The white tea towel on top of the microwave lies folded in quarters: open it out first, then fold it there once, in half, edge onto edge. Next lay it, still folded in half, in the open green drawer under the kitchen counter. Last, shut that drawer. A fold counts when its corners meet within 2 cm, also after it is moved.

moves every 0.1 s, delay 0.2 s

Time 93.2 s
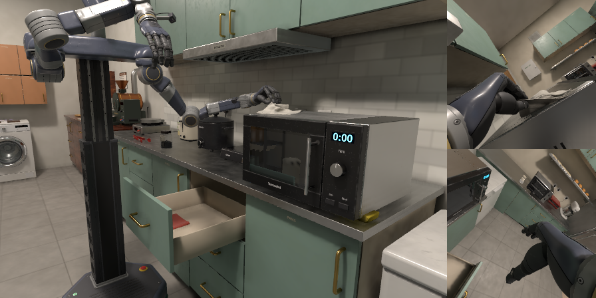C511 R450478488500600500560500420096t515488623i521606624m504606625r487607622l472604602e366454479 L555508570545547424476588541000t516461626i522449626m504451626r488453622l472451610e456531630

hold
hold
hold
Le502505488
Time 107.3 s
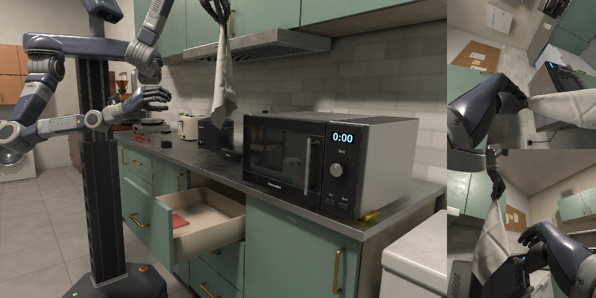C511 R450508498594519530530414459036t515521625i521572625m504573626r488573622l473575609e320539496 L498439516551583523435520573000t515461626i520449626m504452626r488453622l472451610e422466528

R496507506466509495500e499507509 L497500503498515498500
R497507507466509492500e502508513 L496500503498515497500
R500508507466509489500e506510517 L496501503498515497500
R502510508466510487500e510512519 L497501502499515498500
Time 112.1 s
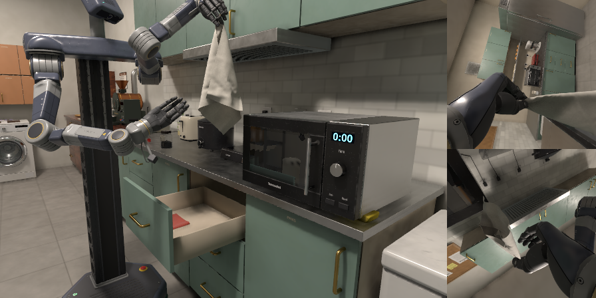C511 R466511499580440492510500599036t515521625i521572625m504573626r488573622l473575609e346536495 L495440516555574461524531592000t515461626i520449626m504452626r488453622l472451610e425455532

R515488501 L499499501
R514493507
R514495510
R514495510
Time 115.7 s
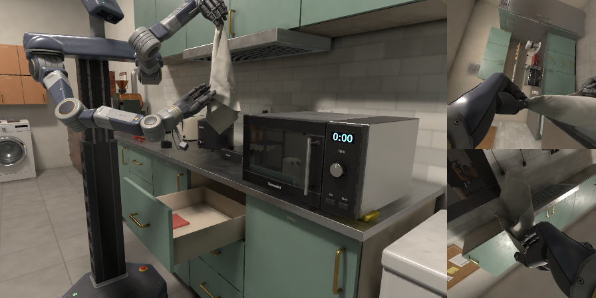C511 R491501498581441493509500600006t515536625i521557626m504557626r488559622l472561609e372519495 L495440516555574461524531592000t515461626i520449626m504452626r488453622l472451610e425455532

Rt500506499i500494499m500494499r500494500l500495500
Rt500506500i500493499m500494500r500494500l500495500
Rt500507499i500493498m500495499r500494500l501495500
Rt501508497i499495498m500497498l501494500
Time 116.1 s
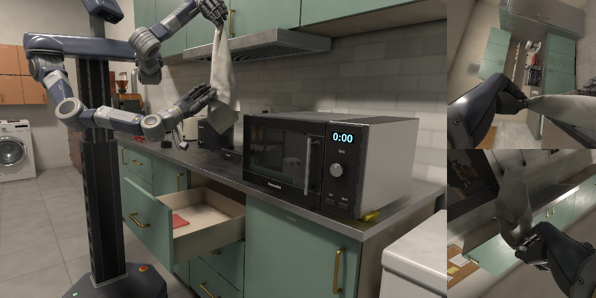C511 R491501498581441493509500600000t515539625i521553626m504551626r488553622l472555609e372519495 L495440516555574461524531592000t515461626i520449626m504452626r488453622l472451610e425455532

Rt502517494i499491497m501494497r500497499
Rt503524491i498487495m501492496
Rt504525490
Ri498487495
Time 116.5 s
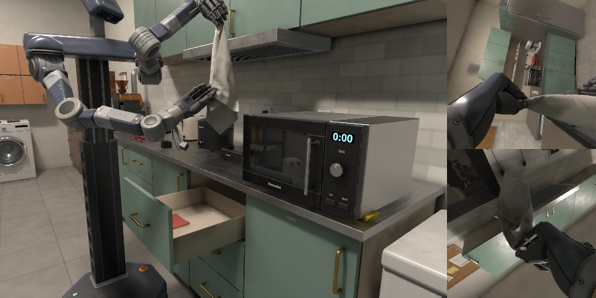C511 R491501498581441493509500600000t514540625i522551626m504550626r487547622l473549609e372519495 L495440516555574461524531592000t515461626i520449626m504452626r488453622l472451610e425455532

hold
hold
hold
hold
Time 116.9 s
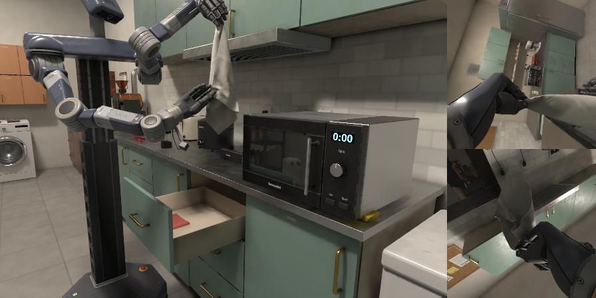C511 R491501498581441493509500600000t513541625i520551626m504550627r487547621l473549609e372519495 L495440516555574461524531592000t515461626i520449626m504452626r488453622l472451610e425455532

hold
hold
Re502493495
Re501489491
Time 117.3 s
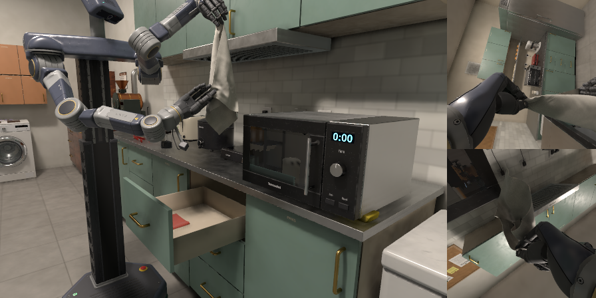C511 R491501498581441493509500600000t513541625i520551626m504550627r487547621l473549609e372519495 L495440516555574461524531592000t515461626i520449626m504452626r488453622l472451610e425455532

Re501488491
Re502488492
Re502488493
Re503488493
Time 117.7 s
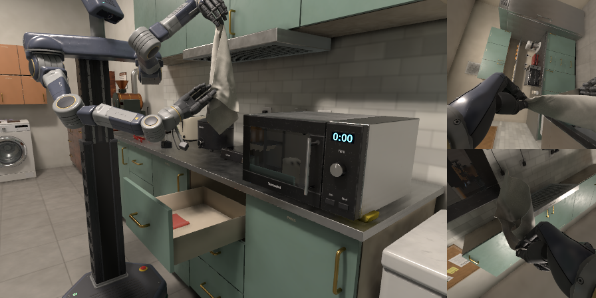C511 R491501498581441493509500600000t513541625i520551626m504550627r487547621l473549609e372516492 L495440516555574461524531592000t515461626i520449626m504452626r488453622l472451610e425455532

Re503488494
Re504487494
Re503487495
R495496500501503503500 L500500500
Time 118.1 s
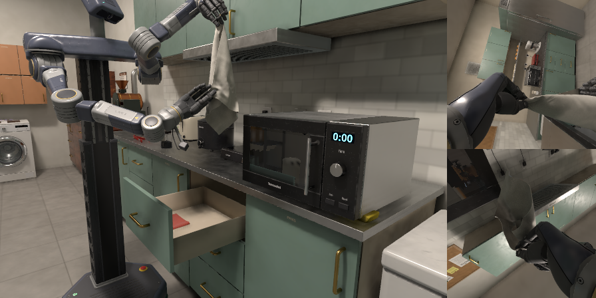C511 R491501498581441493509500600000t513541625i520551626m504550627r487547621l473549609e372511489 L495440516555574461524531592000t515461626i520449626m504452626r488453622l472451610e425455532

R489493500503507506500 L502500499500500501500
R484490499504509508500 L502501499499500501500
R482488499504510510500e467502481 L502500499
R482487499504511510500 L504501499499500500500
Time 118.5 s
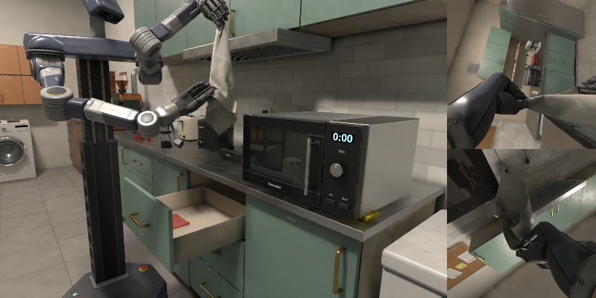C511 R489499498583447486516498599000t513541625i520551626m504550627r487547621l473549609e367509483 L496441515554574460524532592000t515461626i520449626m504452626r488453622l472451610e426455532

R482486500504512511500 L505502498499500501500
R482484500505513512500 L506502498498500501500
R482483500505514513500 L506502499
R482482501505514513500 L506504499498500500500
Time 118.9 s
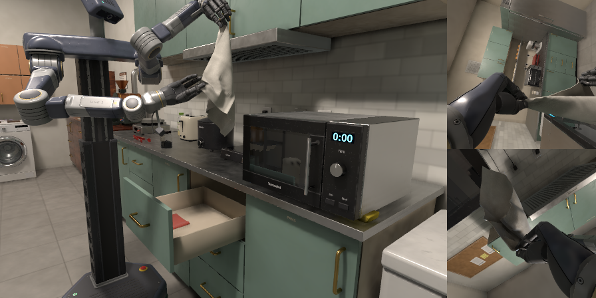C511 R481494496587463467534496594000t513541625i520551626m504551627r487547621l473549609e352511476 L498442514553574459523534591000t515461626i520449626m504452626r488453622l472451610e427455532

R481480501505514513500 L507505499498500501500
R482478500506514515500 L507505499
R483476498508514516500 L507506499498500501500
R484473497512510516500 L507509499497499501500
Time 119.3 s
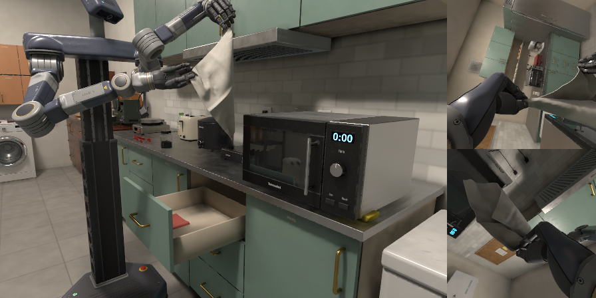C511 R472485495582487444556498583000t513542625i520551626m504551627r487547621l473549609e349523483 L502444513552574457523536590000t515461626i520449626m504452626r488453622l472451610e429456532

R484470496515506516500 L507510499497499501500
R485468496517503516500 L506511498498499501500
R486467498518502516500e522456487 L505513498498499502500
R488467498518502516500 L503514499497499502500
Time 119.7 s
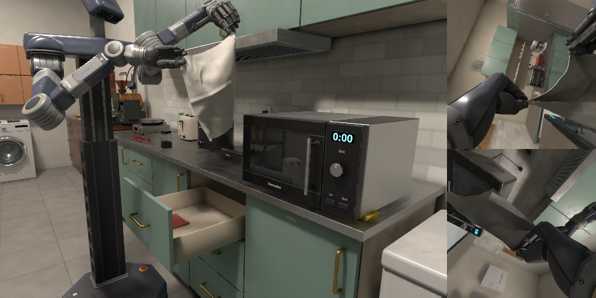C511 R466475493576515437564497576000t513542625i520551626m504551627r487547621l473549609e356516481 L505448512552573455521540589000t515461626i520449626m504452626r488453622l472451610e430458532

R490467499518502516500 L501515501497498501500
R491468499518503516500 L498517502497499501500
R492470499517503516500 L495518502497499501500e492510496
R494472499516503513500 L492519501497499502500e489508496
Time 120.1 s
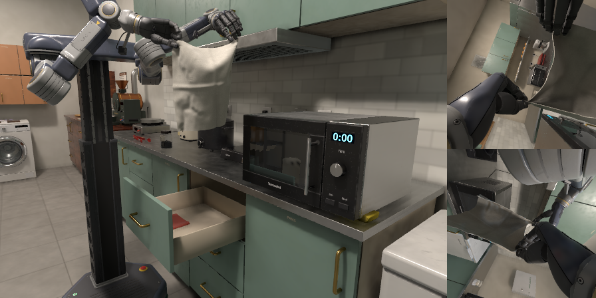C511 R461460492564553445569492572000t513542625i520551626m504551627r487547621l473549609e367490476 L507456511551572453518545588000t515461626i520449626m504452626r488453622l472451610e429464530

R495475500515505509500 L489519502496499503500
R495479501514506507500 L486519503495499503500
R496481501513506506500 L484520503495499503500
R498483500512506505500 L482520503495499503500
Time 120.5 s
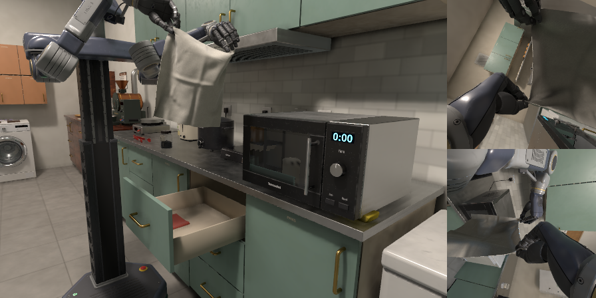C511 R459451492552573455574488566000t513542625i520551626m504551627r487547621l473549609e372477478 L504464512549571450515550585000t515461626i520449626m504452626r488453622l472451610e425467529

R499486501512505504500 L480520504496499503500
R499487502511505504500 L480519504496499503500e481509498
R499488502511505504500 L480518504496499503500e481507499
R499490501510505504500 L481517504496499503500e481508499
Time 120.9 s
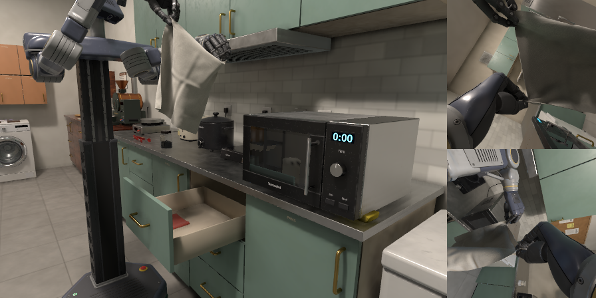C511 R458445492542584467580482557000t513542625i520551626m504551627r487547621l473549609e375468482 L496473513547569445511557582000t515461626i520449626m504452626r488453622l472451610e418473527

R499491501509505504500 L482517504496499502500e482507500
R499492502508504503500 L483515504497499502500e482507500
R500493502507503503500 L485513504497499502500
R500496501505502502500 L490508502
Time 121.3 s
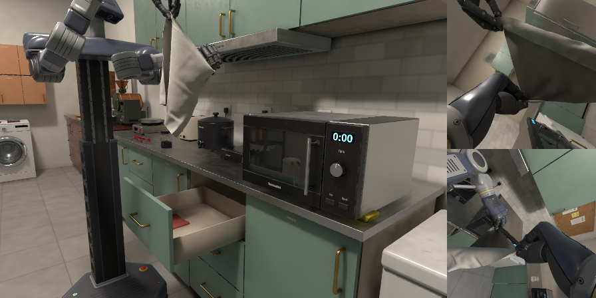C511 R458441493534591477585480548000t513542625i520551626m504551627r487547621l473549609e377462485 L488481514545567442508562578000t515461626i520449626m504452626r488453622l472451610e409476527

R499498501 L496502501
L499500501
hold
hold
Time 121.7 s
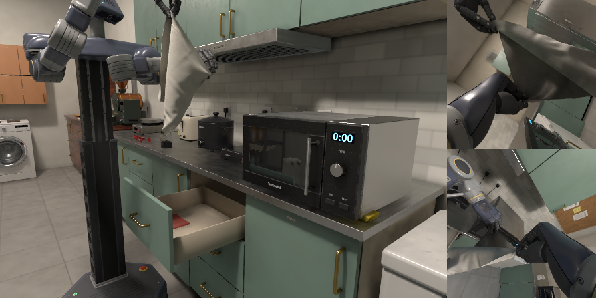C511 R458440493532593482587479545000t513542625i520551626m504551627r487547621l473549609e378459486 L484483514545567441507564577000t515461626i520449626m504452626r488453622l472451610e404478527

hold
hold
hold
L499499500
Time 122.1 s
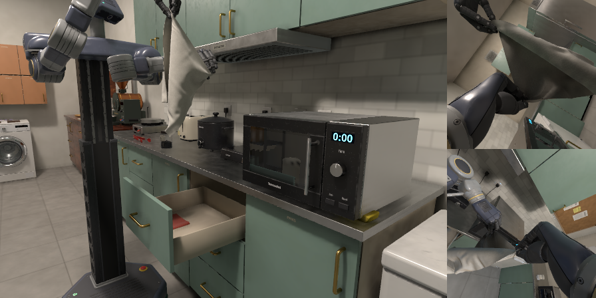C511 R458440493532593482587479545000t513542625i520551626m504551627r487547621l473549609e378459486 L484484514545567441507564577000t515461626i520449626m504452626r488453622l472451610e404478527

hold
hold
hold
hold
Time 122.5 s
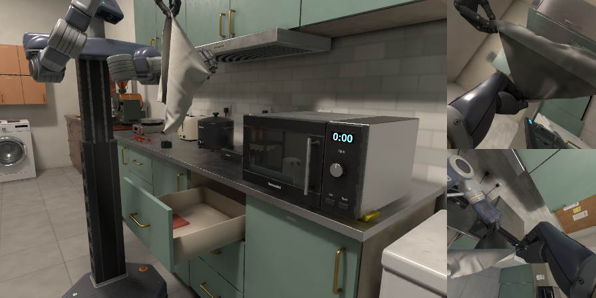C511 R458440493532593482587479545000t513542625i520551626m504551627r487547621l473549609e378460486 L484483514545567441507564577000t515461626i520449626m504452626r488453622l472451610e404478527

hold
hold
hold
hold
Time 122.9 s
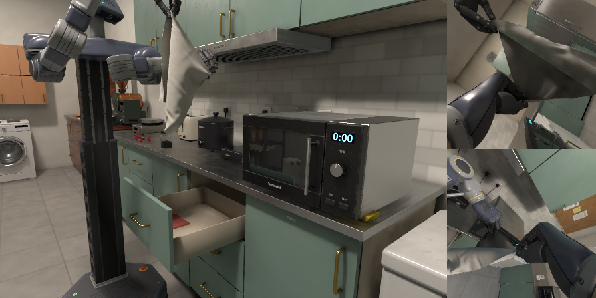C511 R458440493532593482587479545000t513542625i520551626m504551627r487547621l473549609e378460486 L484483514545567441507564577000t515461626i520449626m504452626r488453622l472451610e404478527

L492506503498500502500
L485513505497500503500
L482515506497500503500
L482516506497500503500e487502503
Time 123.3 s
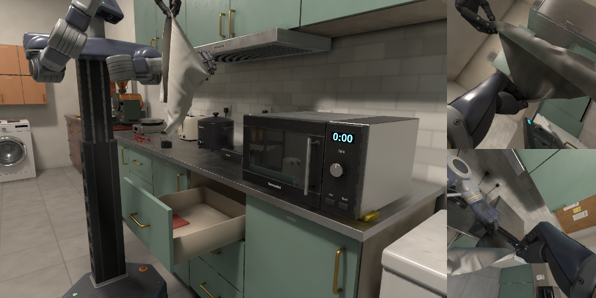C511 R458440493532593482587479545000t513542625i520551626m504551627r487547621l473549609e378459486 L482486515544567439505565575000t515461626i520449626m504452626r488453622l472451610e403478527

L483516505497500504500
L485515505498500503500
R499499501 L491509503499500502500
hold
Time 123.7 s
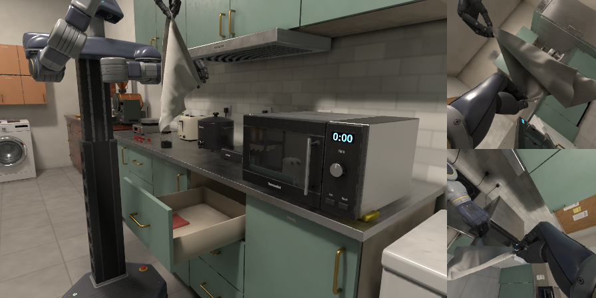C511 R458440493532593482587479545000t513542625i520551626m504551627r487547621l473549609e378459486 L475492517540566436502569572000t515461626i520449626m504451626r488453622l472451610e397480528

hold
L500500502
hold
hold
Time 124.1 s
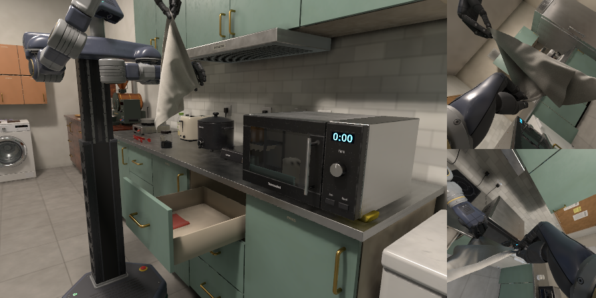C511 R458440493531593482587479545000t513542625i520551626m504551627r487547621l473549609e378460486 L473494517540566436501570572000t515461626i520449626m504451627r488453622l472451610e395480529

Lt502479491i500510496m500505496r500498500l500498500
L499500501500500500500t501494497i501498500m500494499r499489501l498490501
Lt500512499i500484500m500484500r499479500l498478501
Lt500518499i500479500m501481500r500478500l500478500
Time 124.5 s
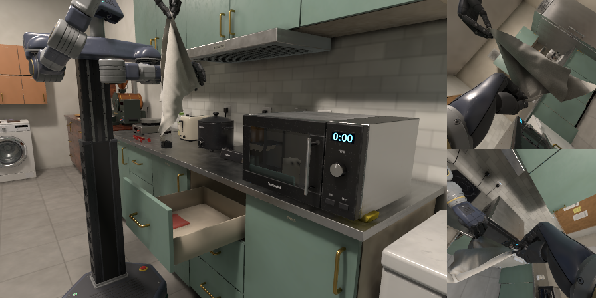C511 R458440493532593482587479545000t513542625i520551626m504551627r487547621l473549609e378460486 L473494517540566436501570572000t515461625i521450626m504451626r488451622l472450610e395480529

Lt500519500i499480498m500485499r501486499l501488499
Lt500510500i500490499m500490499l502494499
Lt500503500i500497500m500495500l501497499
Lr500499500
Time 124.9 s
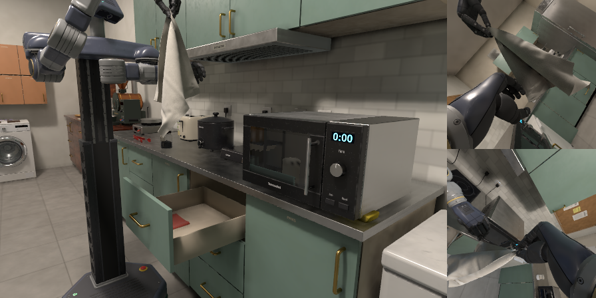C511 R458440493532593482587479545000t513542625i520551626m504551627r487547621l473549609e378459486 L473494517539566436501569572035t515479624i521427625m504430625r488428622l472427610e395481529

L500499502t500499500
L500499504
L501499506498497501500
L502499508495493504500
